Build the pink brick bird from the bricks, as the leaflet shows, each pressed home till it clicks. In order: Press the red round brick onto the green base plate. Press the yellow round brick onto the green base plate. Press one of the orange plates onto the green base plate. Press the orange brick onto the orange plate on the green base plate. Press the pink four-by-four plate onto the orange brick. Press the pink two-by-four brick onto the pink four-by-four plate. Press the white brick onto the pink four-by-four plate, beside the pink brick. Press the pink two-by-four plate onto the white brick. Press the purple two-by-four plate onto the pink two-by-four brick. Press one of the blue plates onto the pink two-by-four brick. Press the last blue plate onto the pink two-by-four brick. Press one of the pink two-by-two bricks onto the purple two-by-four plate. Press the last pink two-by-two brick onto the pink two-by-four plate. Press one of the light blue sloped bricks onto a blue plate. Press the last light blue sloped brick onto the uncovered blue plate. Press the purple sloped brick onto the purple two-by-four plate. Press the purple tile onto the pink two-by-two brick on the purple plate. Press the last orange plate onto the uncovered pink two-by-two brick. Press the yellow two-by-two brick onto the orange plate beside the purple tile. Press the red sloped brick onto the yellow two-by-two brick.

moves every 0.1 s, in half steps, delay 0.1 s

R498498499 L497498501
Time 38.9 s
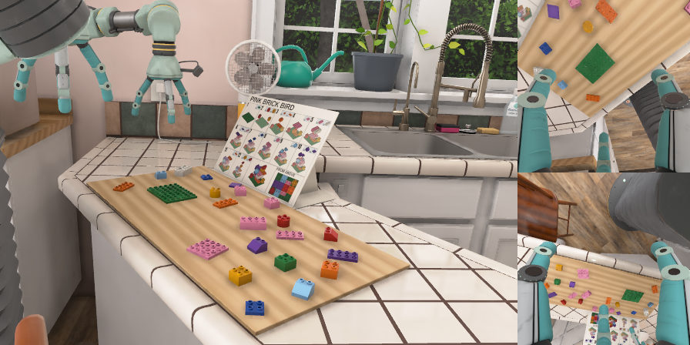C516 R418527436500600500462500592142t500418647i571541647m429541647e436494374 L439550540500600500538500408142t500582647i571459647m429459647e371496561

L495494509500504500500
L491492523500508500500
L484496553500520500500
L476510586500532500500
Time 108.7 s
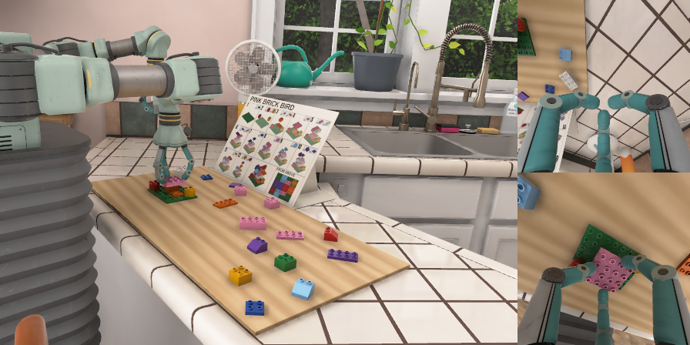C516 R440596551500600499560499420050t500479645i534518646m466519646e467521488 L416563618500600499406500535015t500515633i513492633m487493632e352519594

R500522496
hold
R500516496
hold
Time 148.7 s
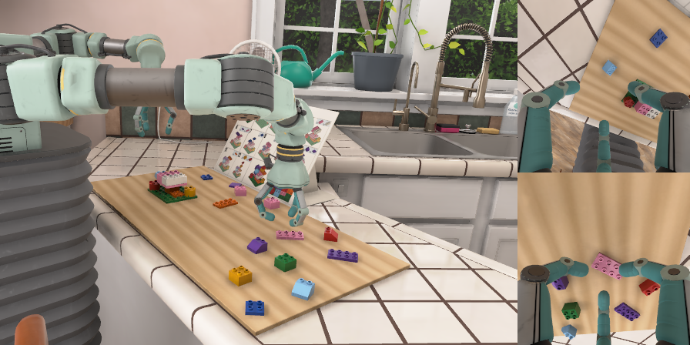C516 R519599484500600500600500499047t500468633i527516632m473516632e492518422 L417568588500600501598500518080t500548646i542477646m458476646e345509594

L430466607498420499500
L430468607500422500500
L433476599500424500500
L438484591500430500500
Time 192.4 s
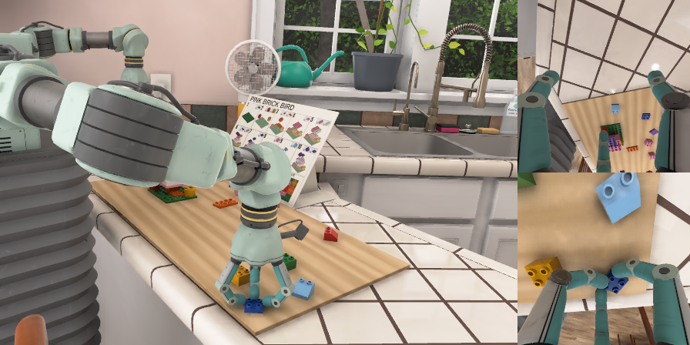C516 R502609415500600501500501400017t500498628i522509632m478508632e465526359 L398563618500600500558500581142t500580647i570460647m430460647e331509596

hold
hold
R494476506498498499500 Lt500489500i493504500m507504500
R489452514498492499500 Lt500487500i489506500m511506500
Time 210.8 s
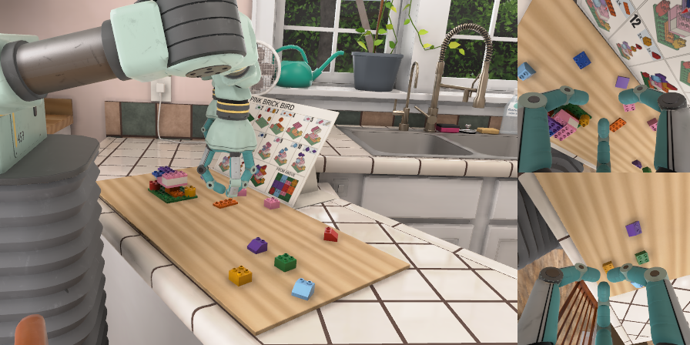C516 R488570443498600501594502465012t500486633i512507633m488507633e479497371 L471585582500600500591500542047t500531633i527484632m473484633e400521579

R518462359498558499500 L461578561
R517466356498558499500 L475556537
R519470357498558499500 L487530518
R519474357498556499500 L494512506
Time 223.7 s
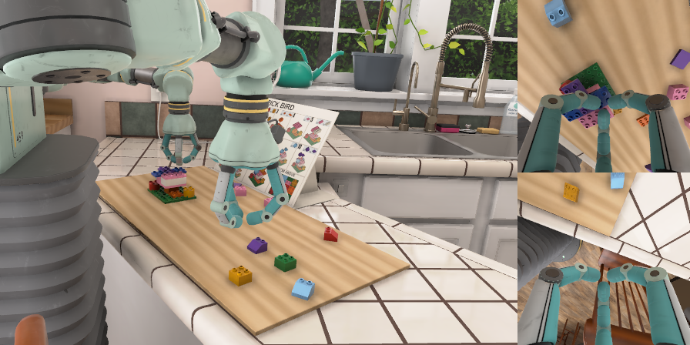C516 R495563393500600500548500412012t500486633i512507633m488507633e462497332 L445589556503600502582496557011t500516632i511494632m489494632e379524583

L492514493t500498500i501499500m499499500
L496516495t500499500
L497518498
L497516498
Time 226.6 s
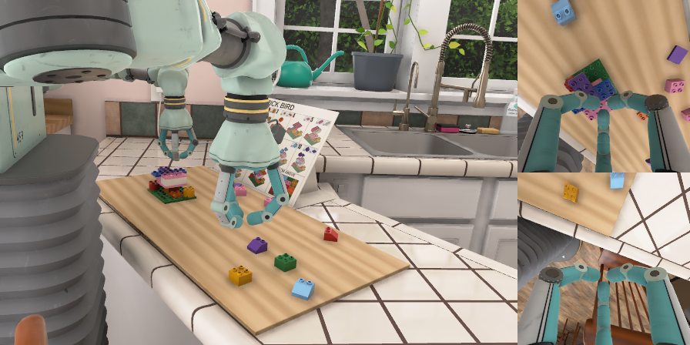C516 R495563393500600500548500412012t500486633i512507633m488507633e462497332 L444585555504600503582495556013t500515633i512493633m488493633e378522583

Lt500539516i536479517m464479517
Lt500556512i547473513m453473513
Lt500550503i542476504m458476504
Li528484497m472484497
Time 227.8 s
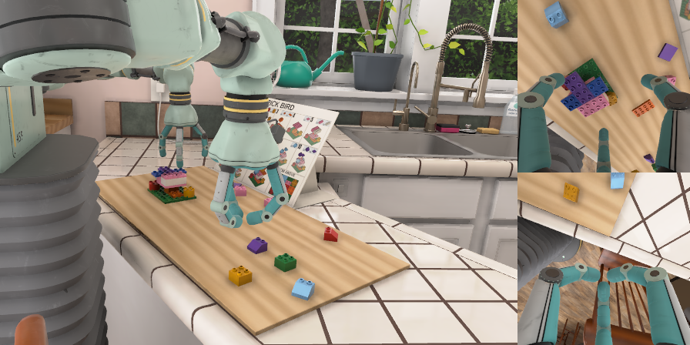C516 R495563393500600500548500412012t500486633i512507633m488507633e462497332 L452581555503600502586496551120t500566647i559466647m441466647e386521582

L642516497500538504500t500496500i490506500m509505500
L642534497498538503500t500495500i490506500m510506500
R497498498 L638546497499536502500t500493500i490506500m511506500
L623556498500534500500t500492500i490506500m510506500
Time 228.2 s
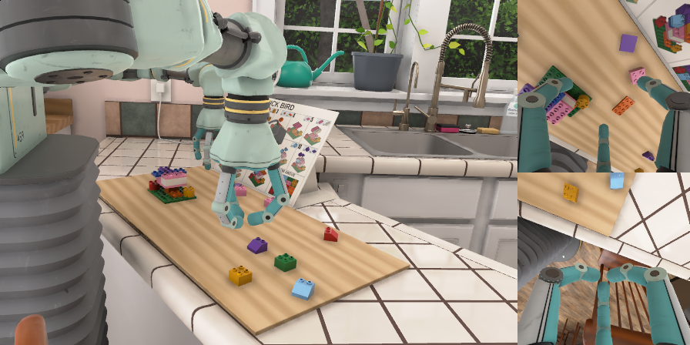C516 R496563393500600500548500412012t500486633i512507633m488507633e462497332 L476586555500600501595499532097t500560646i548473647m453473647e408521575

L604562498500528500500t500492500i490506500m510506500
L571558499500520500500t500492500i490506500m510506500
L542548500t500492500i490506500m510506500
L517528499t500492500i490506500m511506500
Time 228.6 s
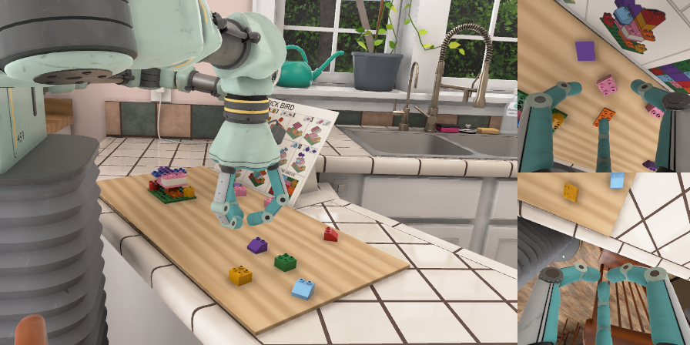C516 R495563393500600500548500412012t500486633i512507633m488507633e461497331 L490595555499600500598501519073t500550647i536479647m464480647e421525568

L504514500501502498500t500488500i496502500m505502500
Lt500488500i495503500m505503500
Lt500488500
Lt500498500i494503499m506503499
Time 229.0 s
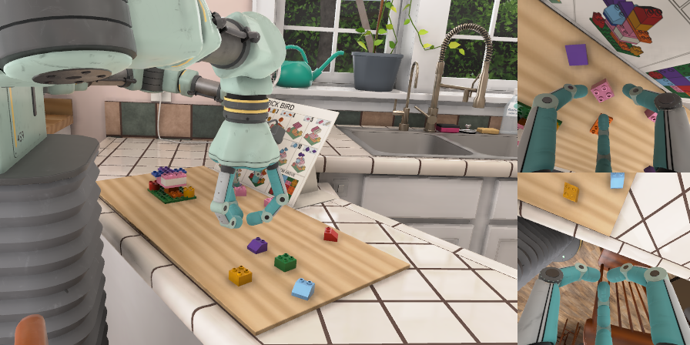C516 R495563393500600500548500412012t500486633i512507633m488507633e461497331 L491597555500600500598500518053t500536647i529483647m471483647e422527567

Lt500492497i485508495m514508495
Lt500497499i497502499m503502499
Lt500491498i493504497m507504497
Lt500502501i505497502m495497502
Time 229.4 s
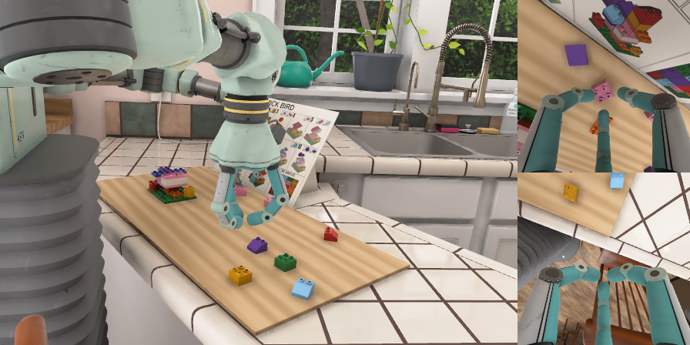C516 R495563393500600500548500412012t500486633i512507633m488507633e461497331 L491597555500600501598500518037t500530645i521488644m479488644e422527567

Lt500502501i506496502m493496502
Lt500503502
Lm496498501
hold
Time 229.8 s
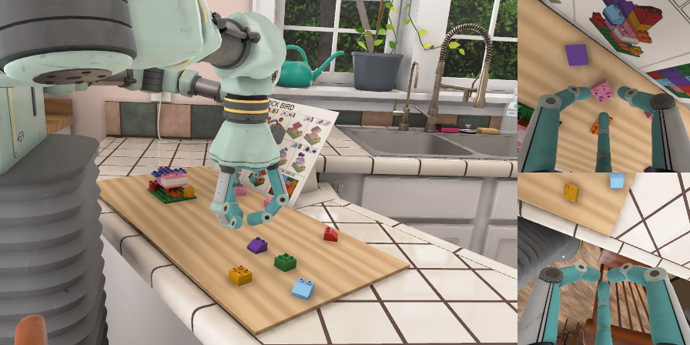C516 R495563393500600500548500412012t500486633i512507633m488507633e461497331 L491597555500600501598500518047t500532647i527484646m473484646e422527567

hold
L498504499
L499514502
L499526502
L500534500
L498530499
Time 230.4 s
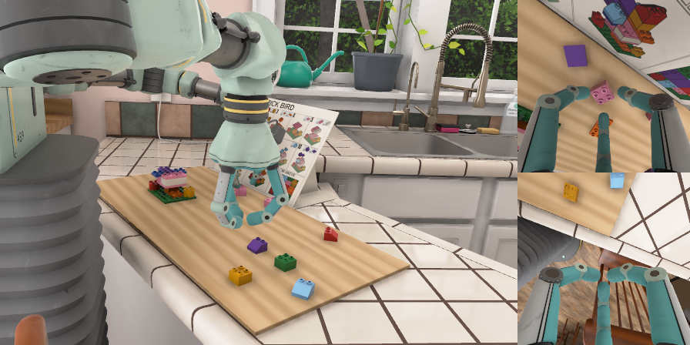C516 R495563393500600500548500412012t500486633i512507633m488507633e461497331 L491600555500600500598500518047t500532647i527484646m473484646e422529567

L498522499
hold
hold
hold
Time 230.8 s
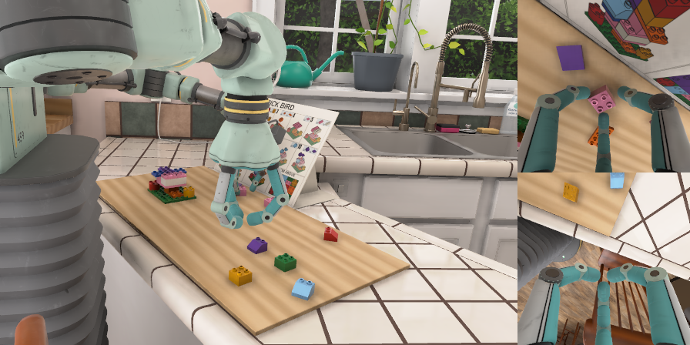C516 R495563393500600500548500412012t500486633i512507633m488507633e461497331 L491604555500600500598500518047t500532647i527484646m473484646e423530567

L498498499
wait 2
Lt500491500i494504500m507504500
Lt500497499i498502499m503501499
Lt500490497i488508496m512507496
Lt500495500i496502500m504502500
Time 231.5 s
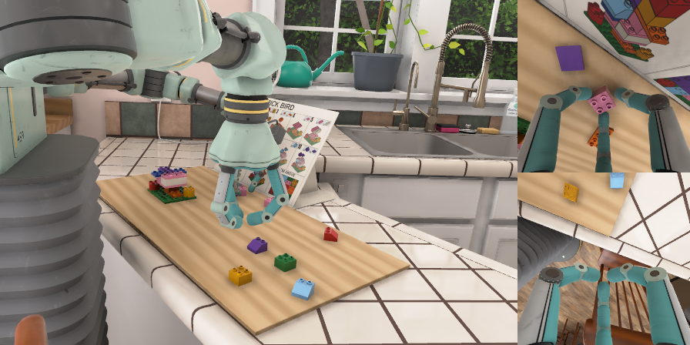C516 R495563393500600500548500412012t500486633i512507633m488507633e461497331 L491604555500600501598500518038t500527646i524486646m477487646e423531567

Lt500497501i502498501m498499501
Lt500502501i499499501m500499501
Lt500493497i487506495m512506495
Lt500484492i477513488m523513488
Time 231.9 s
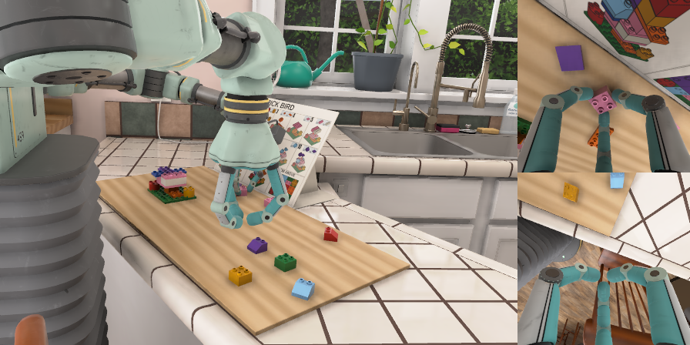C516 R495563393500600500548500412012t500486633i512507633m488507633e461497331 L491604555500600501598500518035t500523646i523487646m477487646e423530567

Lt500480490i473515484m527515484
Lt500483491i475513485m526513485
Lt500484492m525512486
Lt500485492i476512486
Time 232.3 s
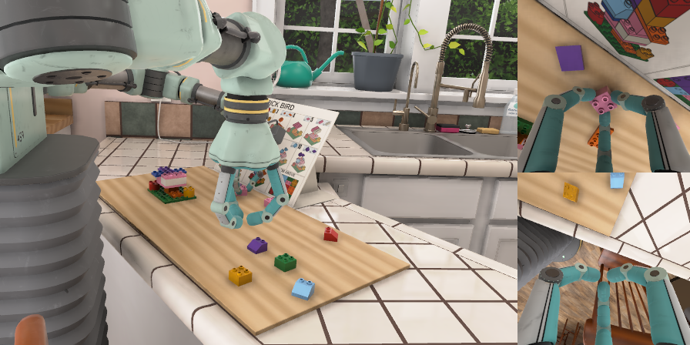C516 R495563393500600500548500412012t500486633i512507633m488507633e461497331 L491604555500600501598500518028t500520645i521490645m479490645e423530567

hold
Lm525511486
hold
hold
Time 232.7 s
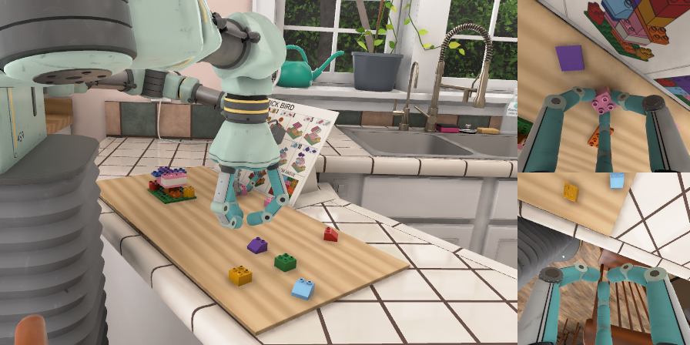C516 R495563393500600500548500412012t500486633i512507633m488507633e461497331 L491604555500600501598500518028t500520644i521490645m479490645e423530567

L488478497498506499500
L474456496500514500500i475512485m526512485
L447432496500534500500
L417422494500550500500
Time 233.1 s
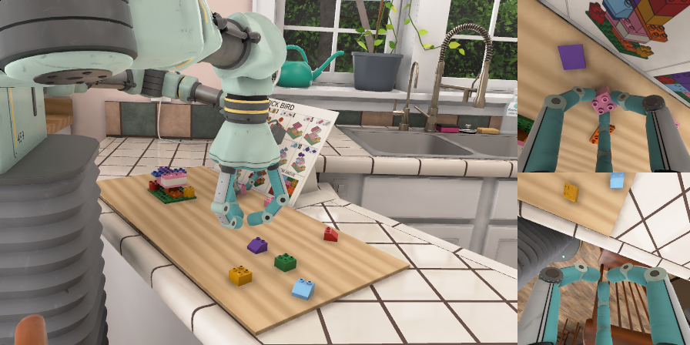C516 R495563393500600500548500412012t500486633i512507633m488507633e461497331 L489601555500600500599500514028t500519644i521490645m479489645e420527569

L395422492500566500500
L381428491499572502500
L377438491499578502500
L372446490501580503500i474511486
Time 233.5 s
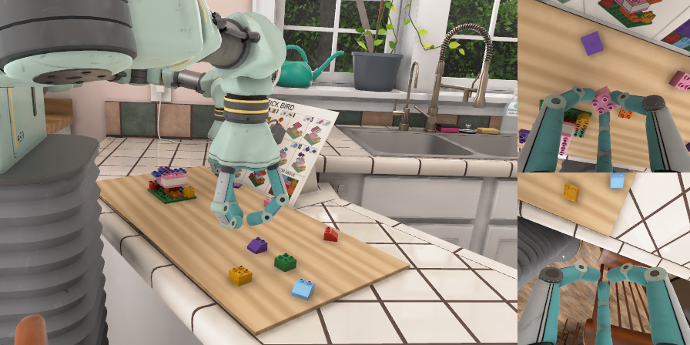C516 R495563393500600500548500412012t500486633i512507633m488507633e461497331 L473589554501600500598499479028t500519644i521490645m479489645e404520577

L371456489501582503500
L371464489501580503500
L375480490498578503500
L389496491499570502500
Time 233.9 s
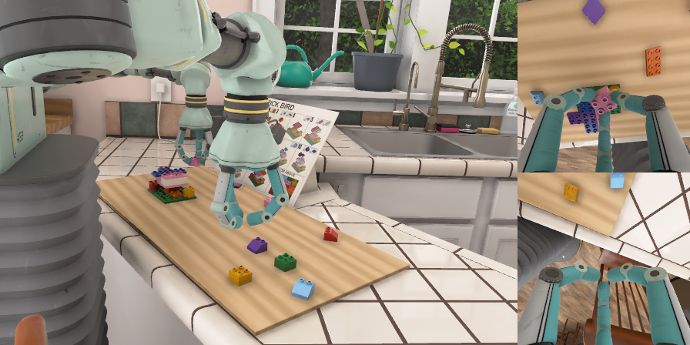C516 R495563393500600500548500412012t500486633i512507633m488507633e462497332 L453582552500600501579500438028t500519644i521489645m479489645e386518582

L415512493499554502500
L445522495499534502500
L474520496
hold
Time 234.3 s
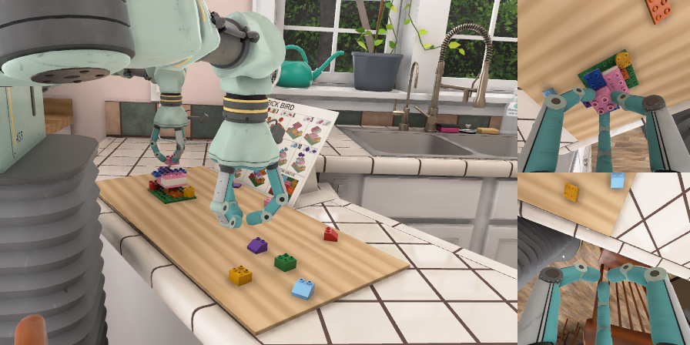C516 R495563393500600500548500412012t500486633i512507633m488507633e462497332 L440584551500600500557500418028t500519644i521489645m479489645e377520583

hold
hold
hold
hold
Lt500486493i474511485m527511484
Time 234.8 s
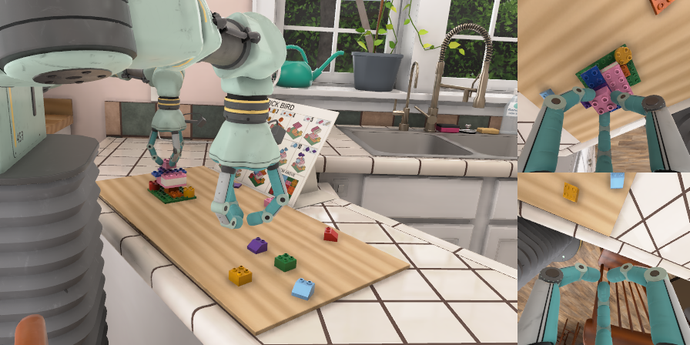C516 R495563393500600500548500412012t500486633i512507633m488507633e462497332 L439585551499600500557500418028t500519644i521489645m479489645e377520583

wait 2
L498504499503502502500
L498510499505502503500
L498512499
L498510499
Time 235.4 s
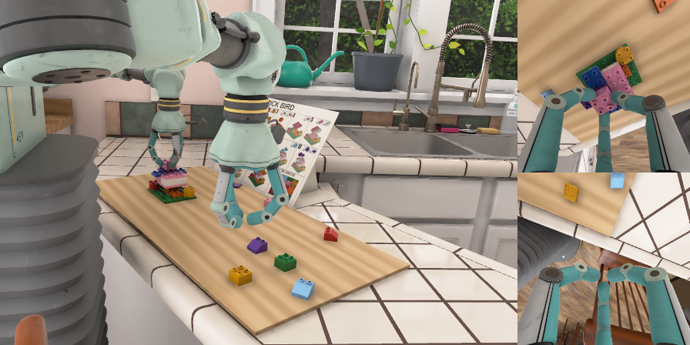C516 R495563393500600500548500412012t500486633i512507633m488507633e462497332 L439586551498600502556502417028t500519644i521489645m479489645e378520583

L498506499
L498504499i473510485
hold
hold
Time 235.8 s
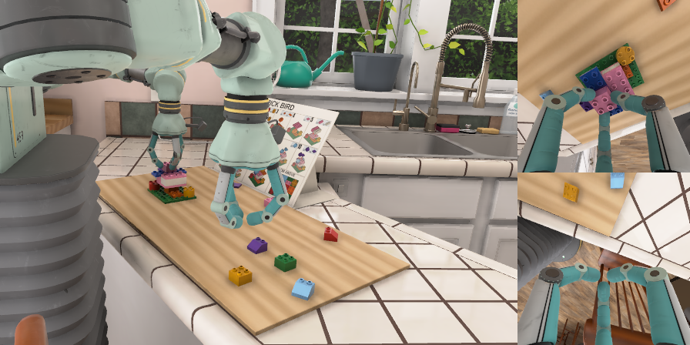C516 R495563393500600500548500412012t500486633i512507633m488507633e462497332 L439588551498600502556503417028t500519644i520489645m479489645e378521583

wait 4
L498504499m528510484
L499510497
L499518497
L499522497
Lt500487494i472511484m529511483
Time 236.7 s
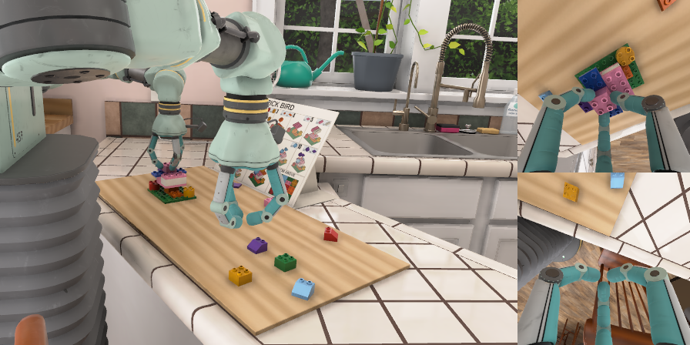C516 R495563393500600500548500412012t500486633i512507633m488507633e462497332 L439589551498600502556503417028t500518644i520488645m479489645e379521583

hold
L498514499t500485493i475515485m526515485
hold
hold
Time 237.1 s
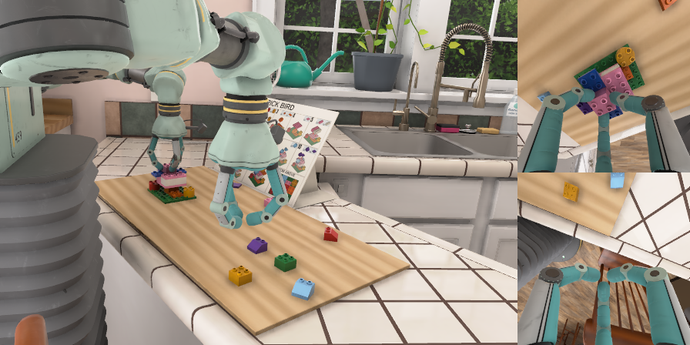C516 R495563393500600500548500412012t500486633i512507633m488507633e462497332 L439589551498600502556503417026t500517643i520490645m479490645e379521583

L497504501t500493497i486506494m514506494
L497496501t500501500i500499500m501499500
L497494501t500503500i501498500m499498500
Lt500504500i502497500m498497500
L497494501t500504501i502497500m498497500
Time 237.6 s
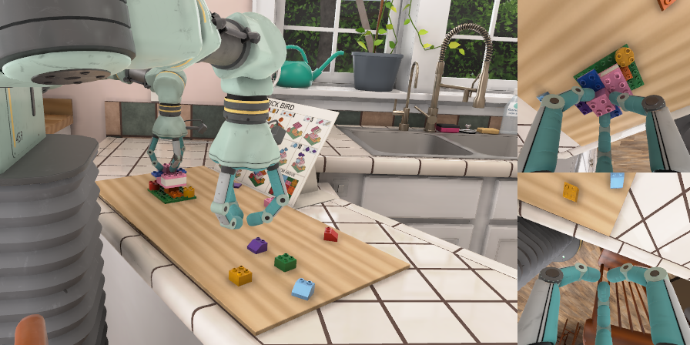C516 R495563393500600500548500412012t500486633i512507633m488507633e462497332 L440589551498600502556503417031t500519643i522488645m477489645e379521583

L497488498t500504501i503497500m498497500e500490500
L497472498i502499500
L502456497t500504500
L524452491t500506502i501499501m499499501
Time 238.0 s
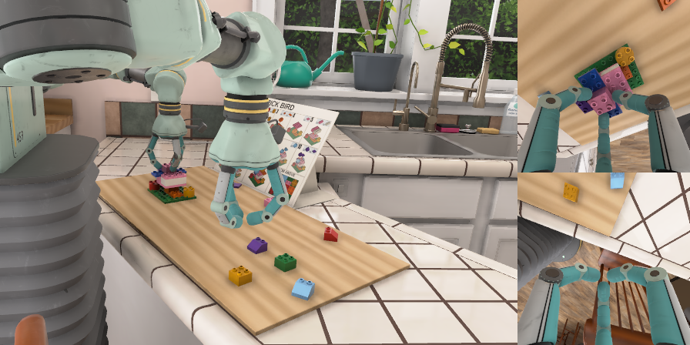C516 R495563393500600500548500412012t500486633i512507633m488507633e462497332 L439587551498600502556503417038t500523644i525486645m475486645e379519583

L553458483t500506502i502499501m499499501
L597474472498500499500t500505502m498499501
L632490463t500503501i502499501
L655506456t500502501
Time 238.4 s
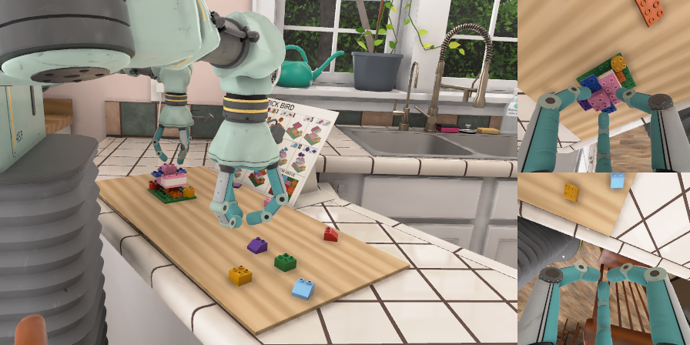C516 R495563393500600500548500412012t500486633i512507633m488507633e462497332 L449581549498600501556502417045t500530646i526485646m473485646e391516581

L665516455499500497500e663492440
L665524453t500501500
L664528454
L664532454
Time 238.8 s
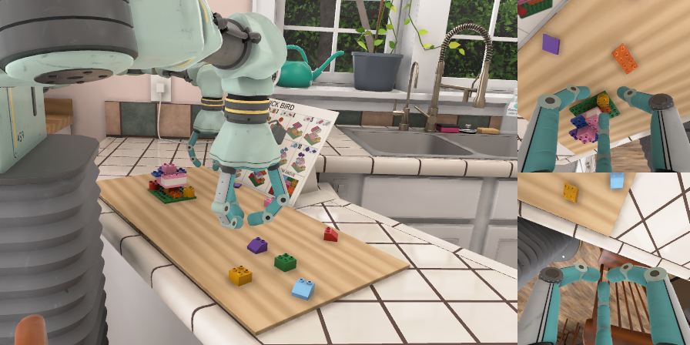C516 R496563393500600500548500412012t500486633i512507633m488507633e462497332 L476584542498600501556502417047t500531646i527484646m473484646e417516571

L661538455499500497500
L651544459
L638548462498498496500
L603544473
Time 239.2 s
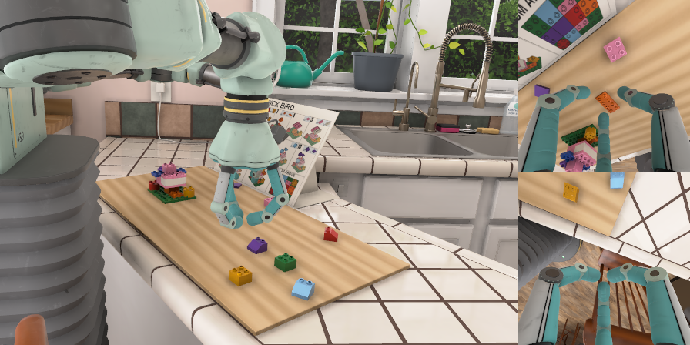C516 R495563393500600500548500412012t500486633i512507633m488507633e461497332 L502591534498600500556501417047t500531646i527484647m473484646e438520553

L565538481
L530524493
hold
hold
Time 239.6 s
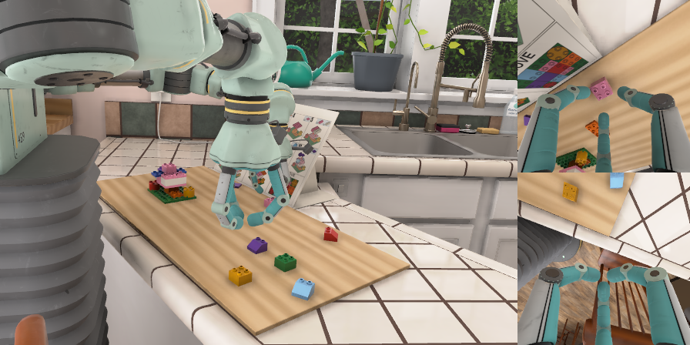C516 R495563393500600500548500412012t500486633i512507633m488507633e461497331 L513597531499600499557500418047t500531646i527484647m473484646e445525545

hold
L497498501501500498500
hold
hold
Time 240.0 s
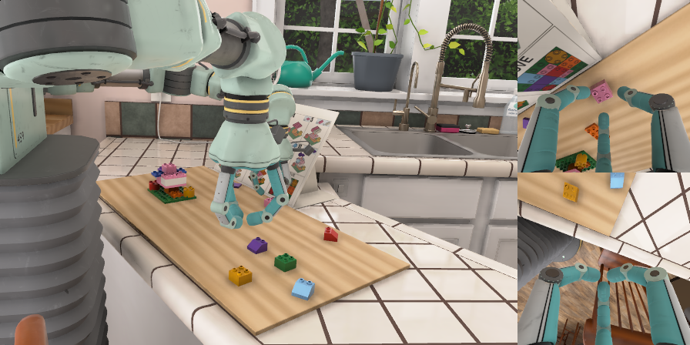C516 R495563393500600500548500412012t500486633i512507633m488507633e461497331 L513597531500600500557500418047t500531646i527484647m473484646e445525545

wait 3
L496496502
hold
hold
L496506502
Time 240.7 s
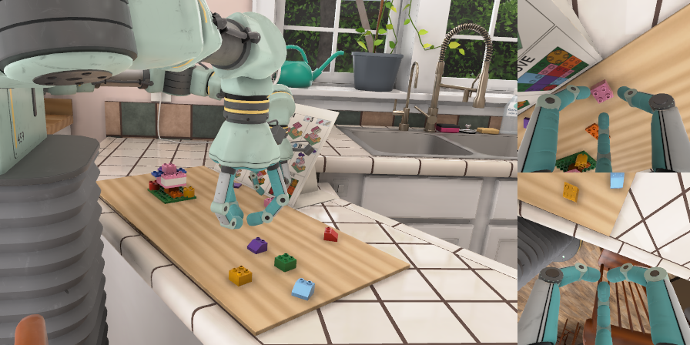C516 R495563393500600500548500412012t500486633i512507633m488507633e461497331 L513597532500600500557500418047t500531646i527484647m473484646e445525546

L496514502500502500500
L496528502
L497534501
L496532500
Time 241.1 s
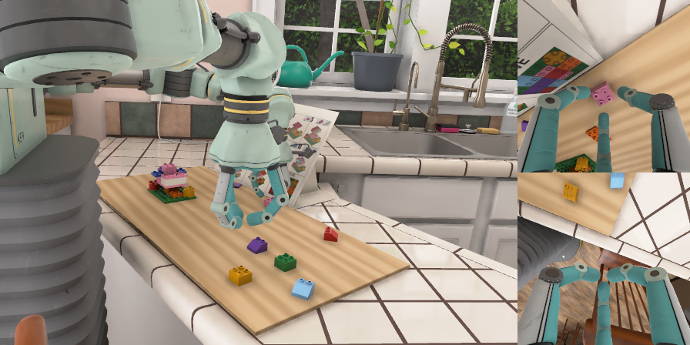C516 R495563393500600500548500412012t500486633i512507633m488507633e461497331 L513601532500600500556500417047t500531646i527484647m473484646e445527545

L496524500
hold
hold
hold
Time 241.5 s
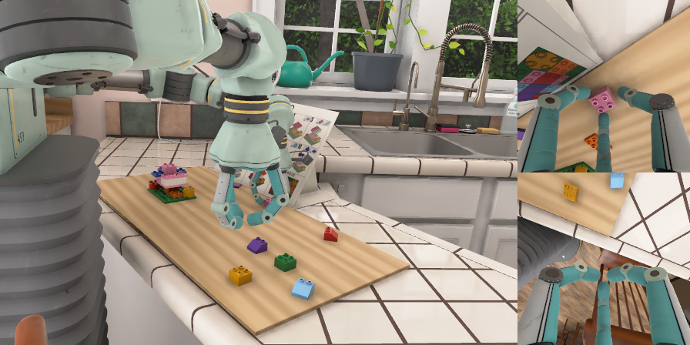C516 R495563393500600500548500412012t500486633i512507633m488507633e461497331 L513604532500600500556500417047t500531646i527484647m473484646e445529545

hold
Lt500493500i493504500m507504500
Lt500498499i497502499m503501499
Lt500491497i487507495m512507495
Lt500496500i496502500m504502500
Lt500498501i502499501m498498501
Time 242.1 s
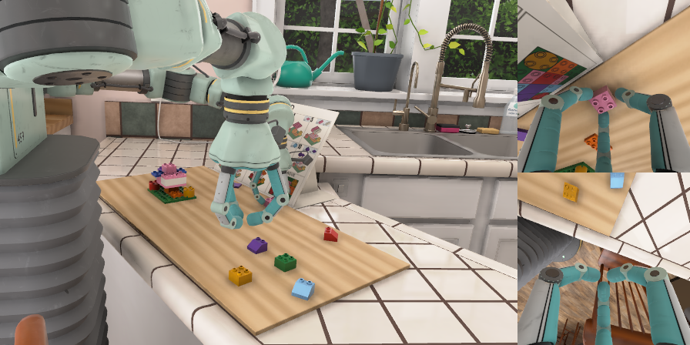C516 R495563393500600500548500412012t500486633i512507633m488507633e461497331 L513604532500600500556500417034t500525645i522488645m478488645e445529545

Lt500504502i501498501m499498501
Lt500494497i489506495m511505495
Lt500483493i476513488m523513489
Lt500478490i471516483m528516484
